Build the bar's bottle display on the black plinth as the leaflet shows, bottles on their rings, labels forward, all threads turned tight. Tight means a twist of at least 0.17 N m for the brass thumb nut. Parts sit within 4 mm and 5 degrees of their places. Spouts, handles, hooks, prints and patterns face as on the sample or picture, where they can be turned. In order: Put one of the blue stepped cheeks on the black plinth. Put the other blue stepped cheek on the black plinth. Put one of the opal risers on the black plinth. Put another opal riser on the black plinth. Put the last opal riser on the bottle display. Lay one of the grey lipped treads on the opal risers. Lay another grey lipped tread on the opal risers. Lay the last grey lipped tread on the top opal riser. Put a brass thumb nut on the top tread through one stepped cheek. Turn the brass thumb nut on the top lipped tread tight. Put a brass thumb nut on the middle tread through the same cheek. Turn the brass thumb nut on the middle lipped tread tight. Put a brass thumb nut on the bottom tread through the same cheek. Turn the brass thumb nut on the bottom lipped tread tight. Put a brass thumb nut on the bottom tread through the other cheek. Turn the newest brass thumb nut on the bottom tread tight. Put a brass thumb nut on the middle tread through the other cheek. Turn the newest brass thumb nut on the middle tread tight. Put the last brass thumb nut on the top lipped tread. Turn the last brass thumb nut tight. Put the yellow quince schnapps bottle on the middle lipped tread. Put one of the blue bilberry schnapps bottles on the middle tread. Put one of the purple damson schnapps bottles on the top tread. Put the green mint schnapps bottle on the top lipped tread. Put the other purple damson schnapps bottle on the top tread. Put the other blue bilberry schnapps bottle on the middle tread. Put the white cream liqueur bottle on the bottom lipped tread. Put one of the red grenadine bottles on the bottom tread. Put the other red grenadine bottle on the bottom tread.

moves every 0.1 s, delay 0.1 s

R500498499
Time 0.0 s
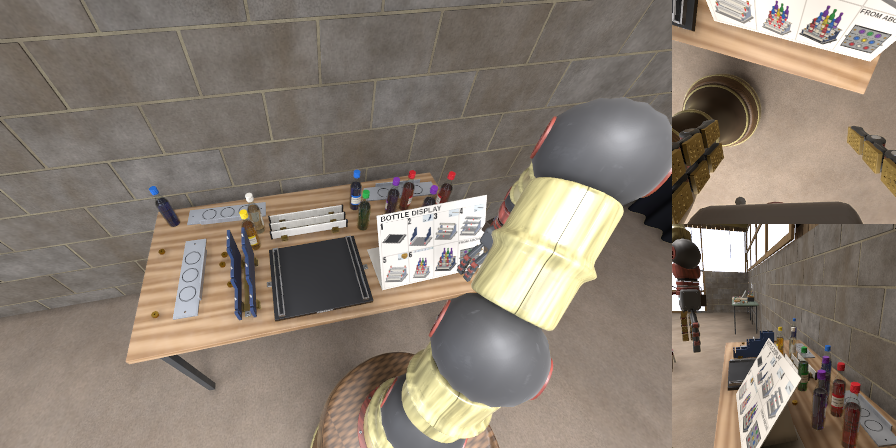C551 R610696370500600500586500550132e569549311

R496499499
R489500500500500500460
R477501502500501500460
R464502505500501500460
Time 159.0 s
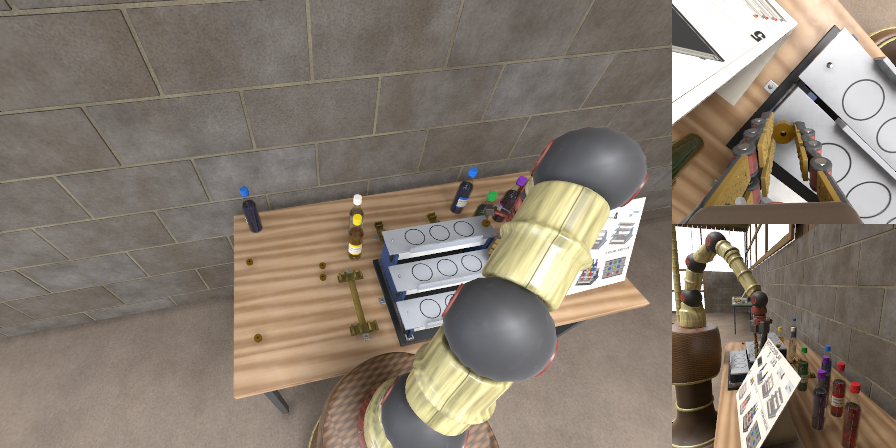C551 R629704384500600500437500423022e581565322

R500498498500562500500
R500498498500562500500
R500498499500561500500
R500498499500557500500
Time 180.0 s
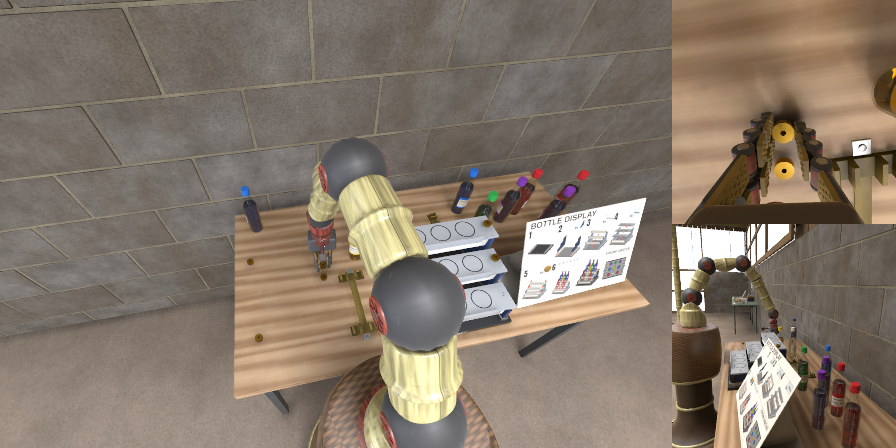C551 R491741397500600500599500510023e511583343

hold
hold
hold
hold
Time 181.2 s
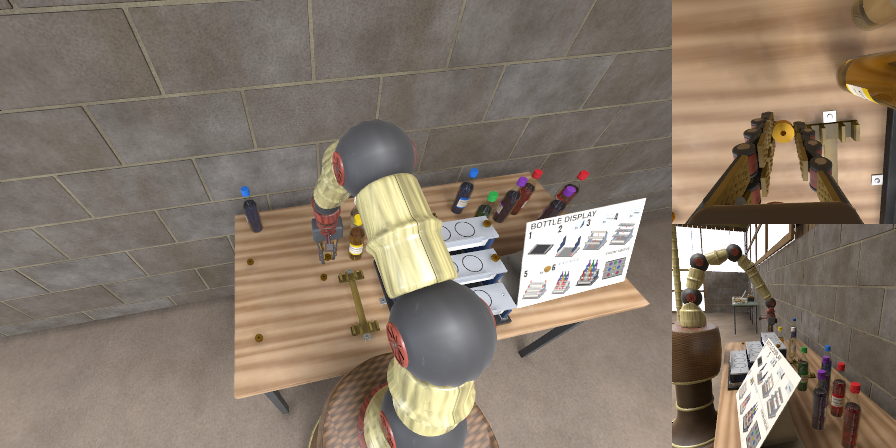C551 R497718392499600501599500516022e517567331

R539465470499486499500
R544469468499483499500
R547473468499480499500
R550477469499478499500
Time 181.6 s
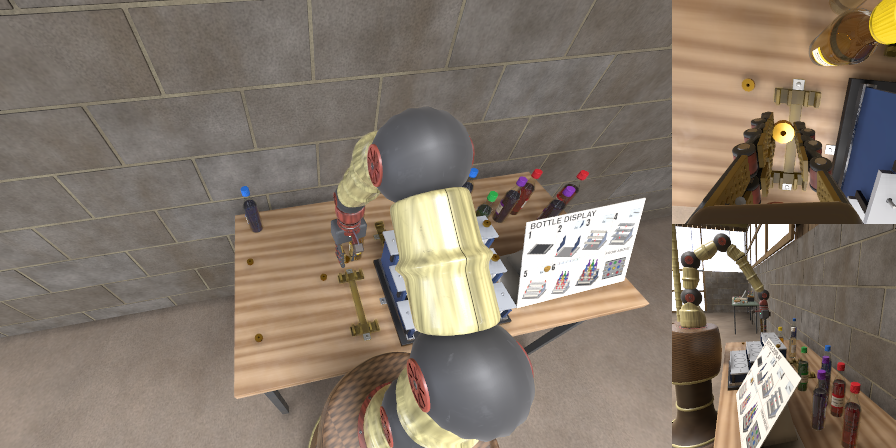C551 R513704380499600501593500537022e527554316

R552482470499476499500
R553485472499475499500
R554488474500474498500
R555489477500473498500
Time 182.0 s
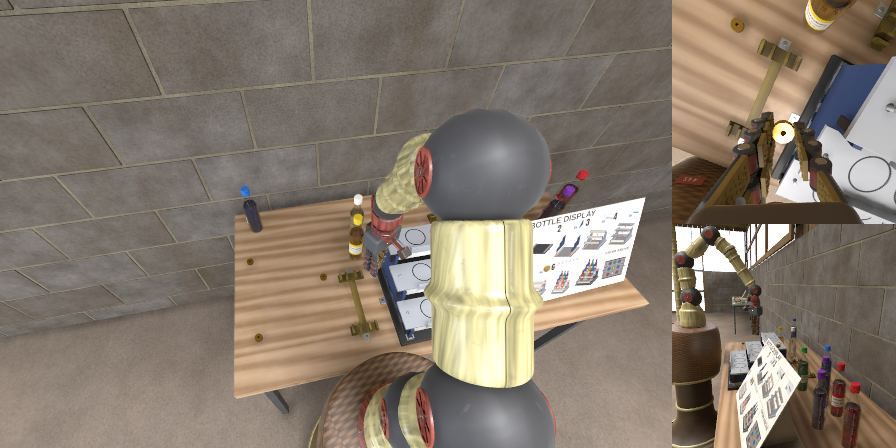C551 R535696369498600501574501567022e536547302

R556491479499473498500
R557493481499473498500
R558495483500472498500
R559495486500472498500
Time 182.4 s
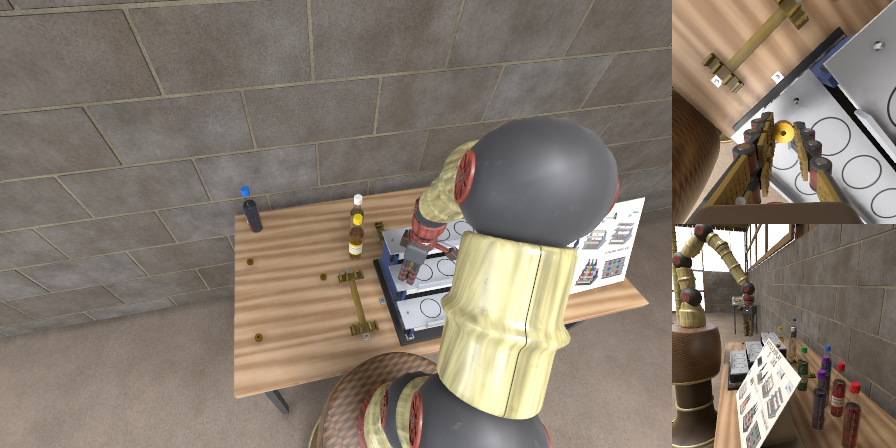C551 R558694361499600500543500590022e543544295

R560495488500472498500
R560497491500473498500
R561499493500473498500
R561501495499474498500
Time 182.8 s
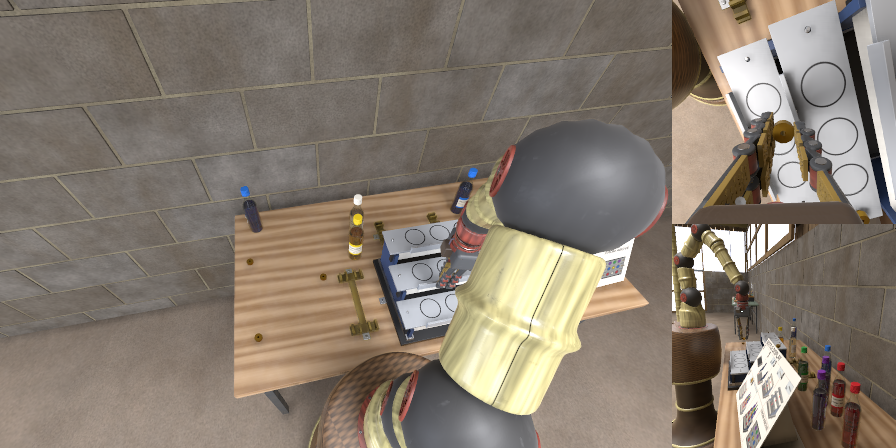C551 R583692357499600501504499600022e550544294

R562503498499476499500
R562505501500477499500
R561510503500479498500
R559515504500481498500
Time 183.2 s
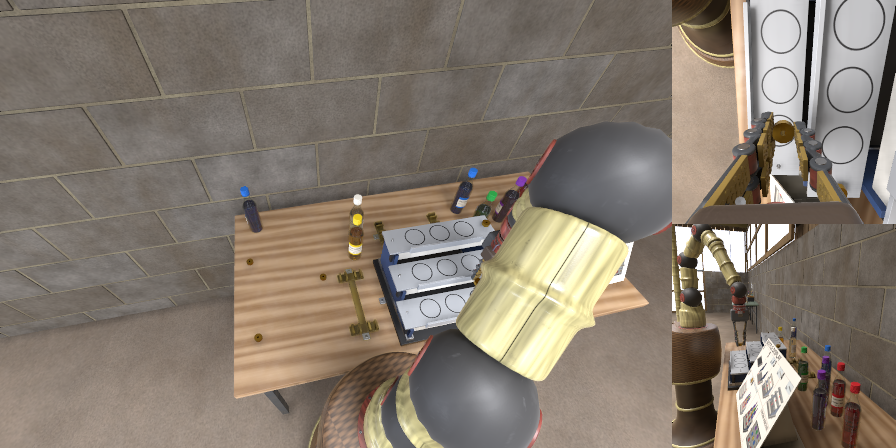C551 R608695357498600500469499595022e562548300

R552521505500485498500
R543526505501489498500
R530529504501492498500
R519529502501495499500
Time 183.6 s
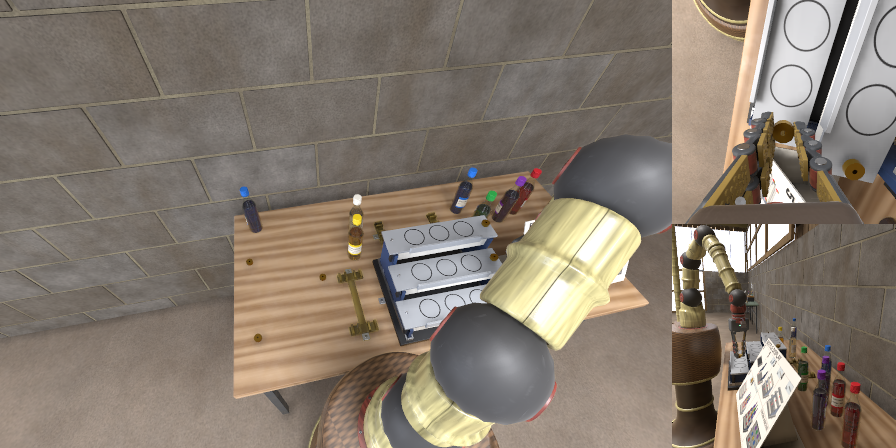C551 R628705359499600500451500587022e576557307

R509523500
R503515499
hold
R500501499
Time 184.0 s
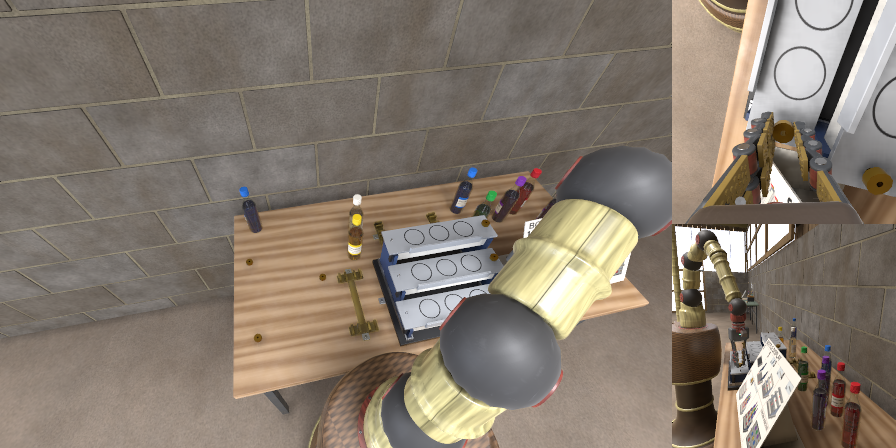C551 R631714360500600500449499586022e583564312

hold
hold
R504501501499500500500
R507504502
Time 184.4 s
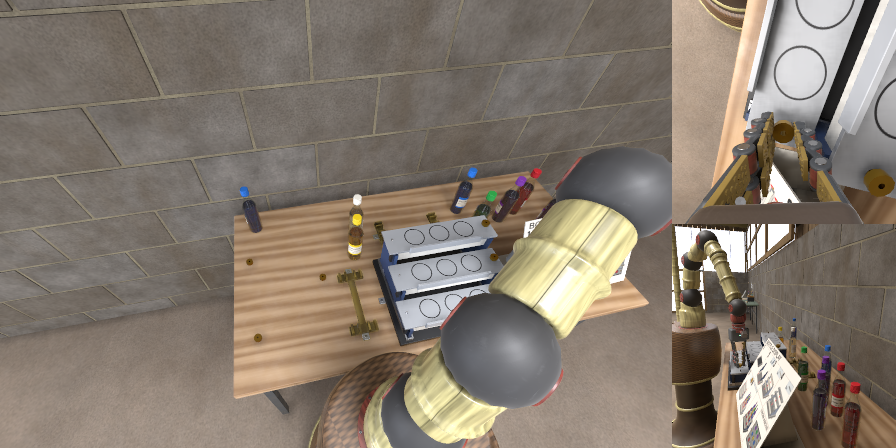C551 R632714360500600500449500586022e583564312

R506506502
R503506501
R501505500
R500504499
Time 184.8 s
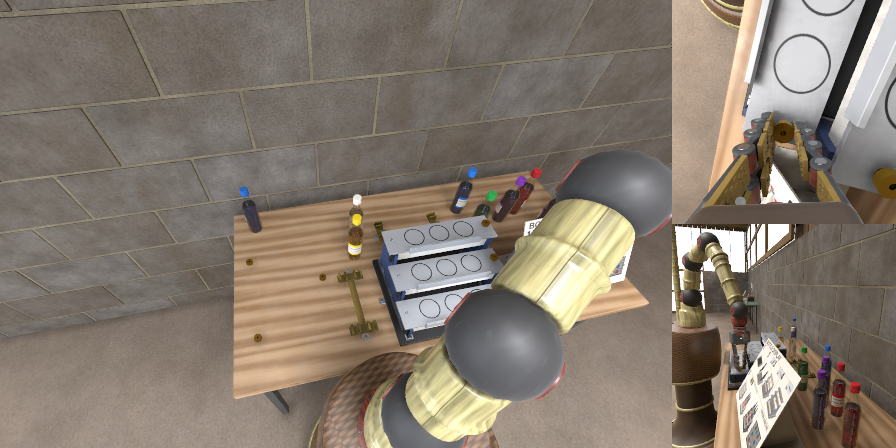C551 R633717361500600499449500586022e585567314

R500502499
hold
hold
R500501499500525500500
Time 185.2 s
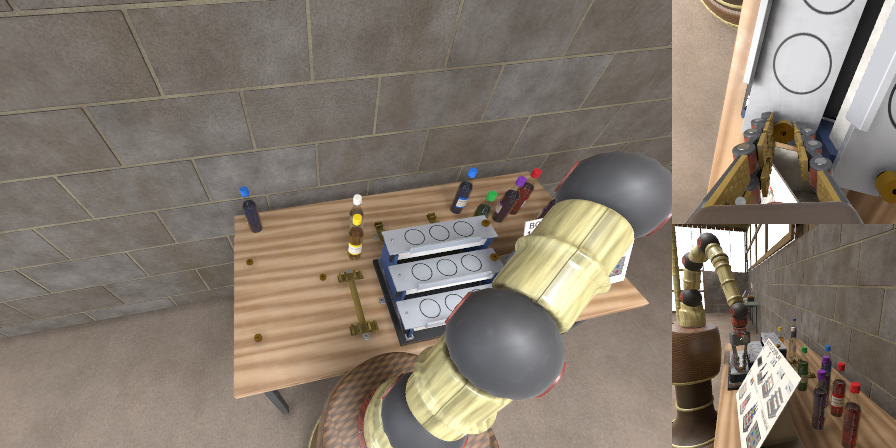C551 R634718361500600500449500586022e586568315

R500501499500550500500
R501501499500561500500
R501501498500562500500
R501501498500562500500
